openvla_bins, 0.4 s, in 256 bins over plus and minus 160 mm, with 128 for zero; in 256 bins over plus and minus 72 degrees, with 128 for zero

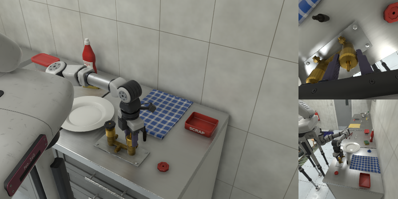R -69 156 1106, -1 82 57, 57 48 -67, 37. Base. Camera 841, 1 -82 -57

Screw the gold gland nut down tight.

128 128 128 127 194 173 110 128 128 128
